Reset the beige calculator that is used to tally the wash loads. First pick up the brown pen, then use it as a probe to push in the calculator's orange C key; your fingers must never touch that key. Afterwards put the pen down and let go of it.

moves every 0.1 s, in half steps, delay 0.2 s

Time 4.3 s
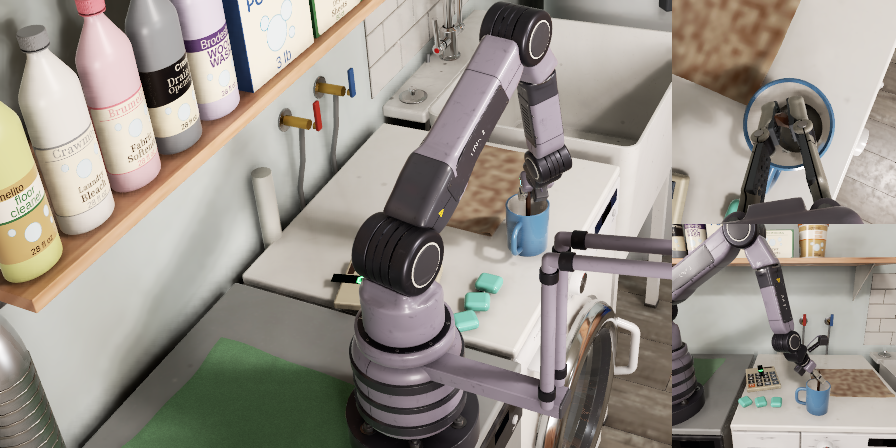C536 R555767629494576565599500510007

R497400501497482501500
R488406497495474502500
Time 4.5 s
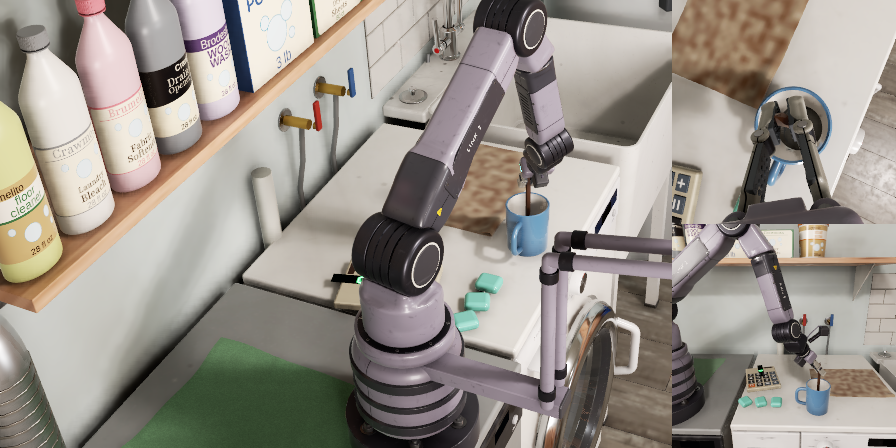C536 R555759629492576564599500511007

R470430480494470504500
R449460466493466506500
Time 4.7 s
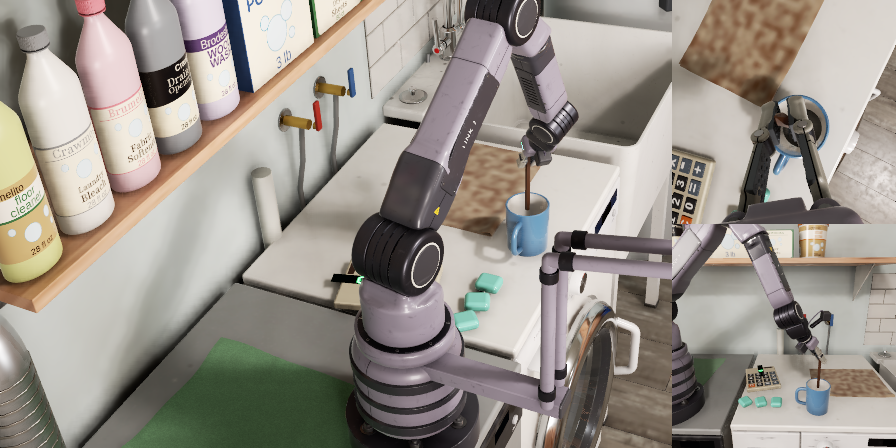C536 R554748630487577563598501519007

R438488461493464506500
R437504460494466504500
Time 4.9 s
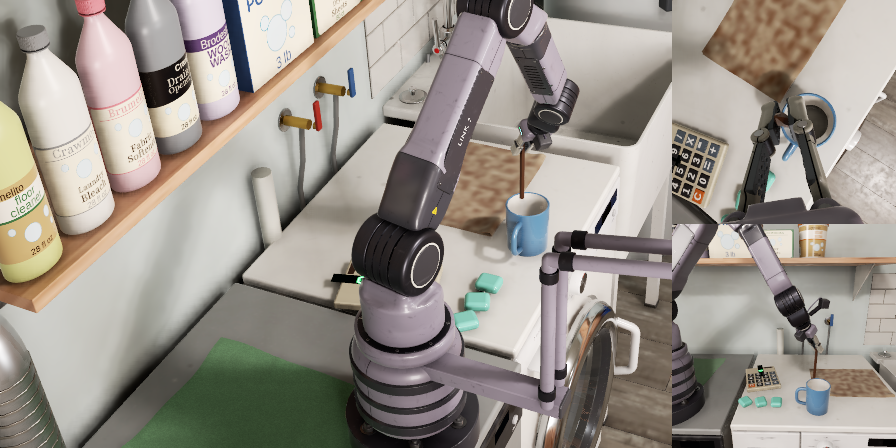C536 R550741627479578559595503530007

R438510461494466504500
R440510462494466504500
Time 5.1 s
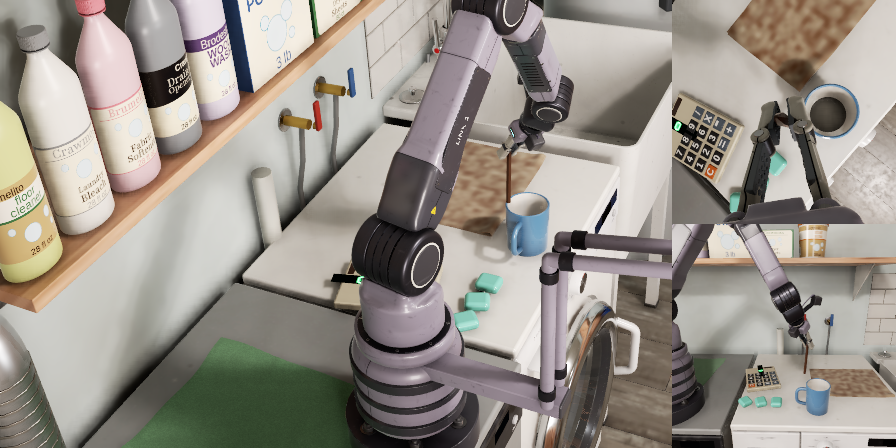C536 R544741622471579554591505542007

R438510461492464503500
R438510463492466503500
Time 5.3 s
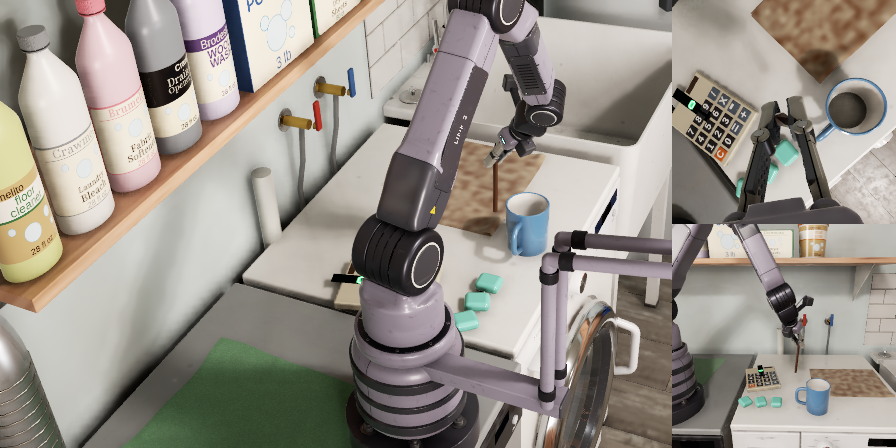C536 R537742618463580548585507553007

R434512461493466506500
R431512458493466506500
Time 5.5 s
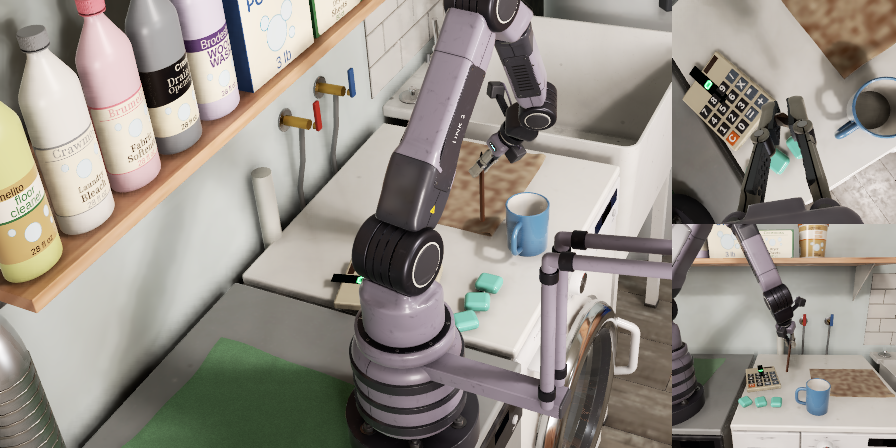C536 R531743614457581540577509563007

R427512454494466504500
R422514449494468504500
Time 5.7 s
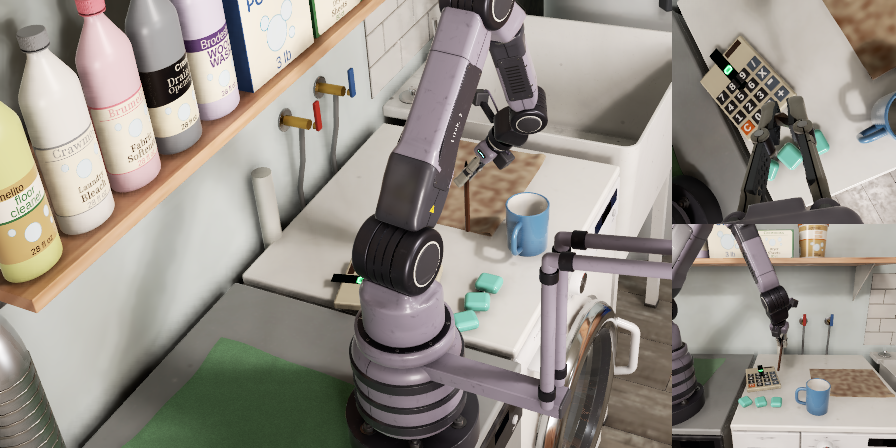C536 R524744610451581533568513572007

R422524449496474505500
R427536452497482503500
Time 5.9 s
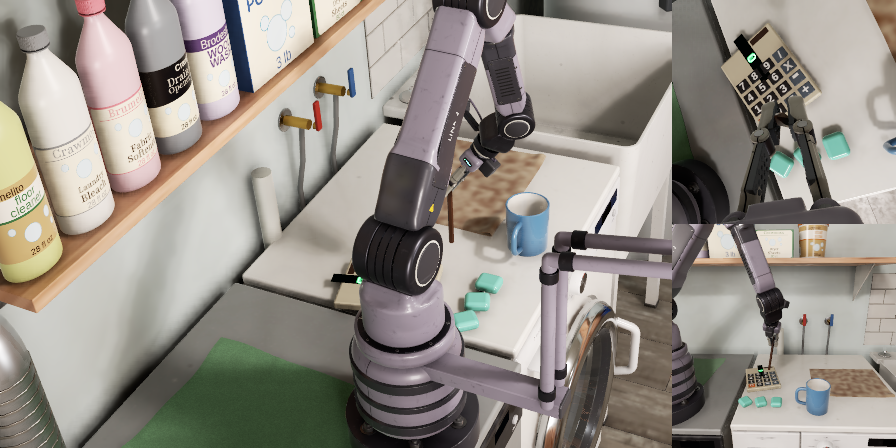C536 R516745604446581524559515580007

R448552464
R472560479
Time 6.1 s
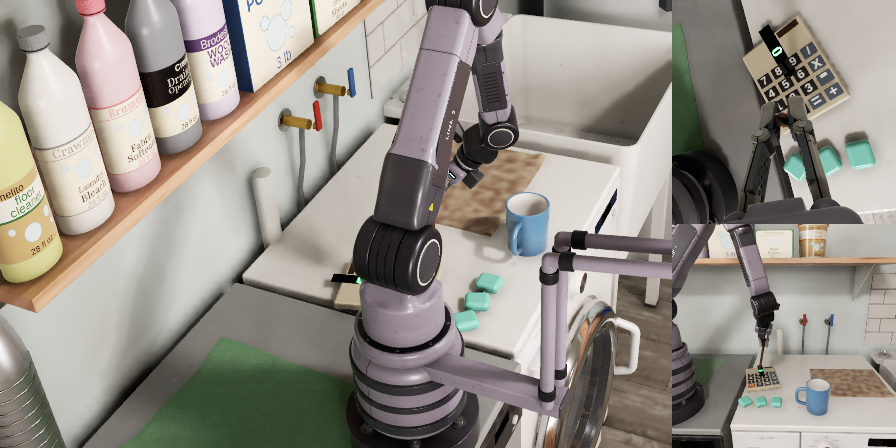C536 R507748599443580518551517584007

R489552491
R496538498
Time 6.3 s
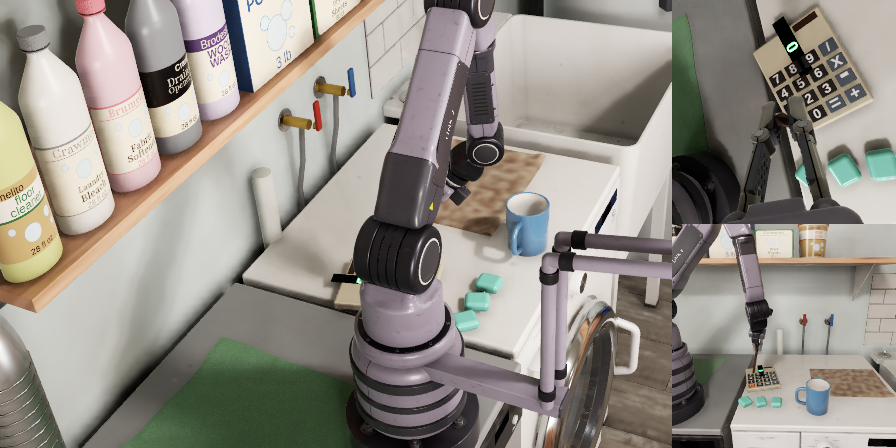C536 R503754595443580517550518585007

R500522500
hold
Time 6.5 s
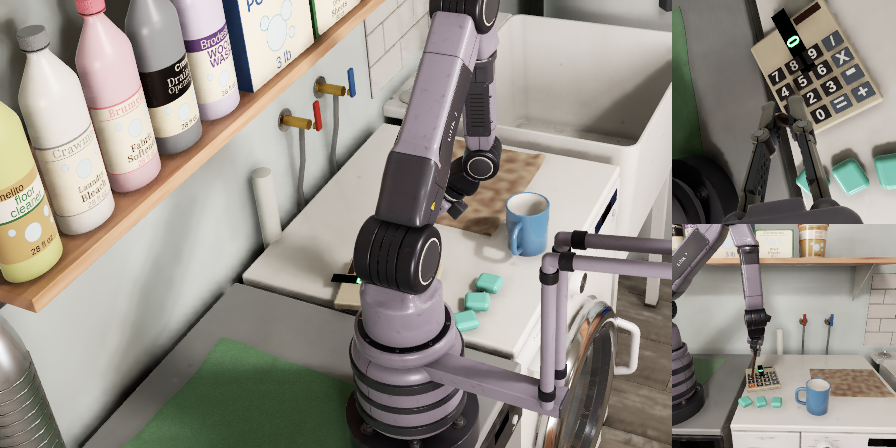C536 R502760595443580517550518585007

hold
hold
